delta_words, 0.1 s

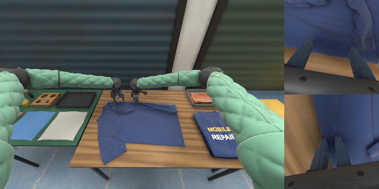R -50 691 663, 0 100 0, -3 0 -100, 14. L -207 668 644, 1 100 1, -100 1 0, 66. Base. Head 0 41. Camera 1516, 0 67 74, 100 0 0

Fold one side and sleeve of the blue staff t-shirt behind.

R down 11 near 1 L right 0 B500500500 E500500
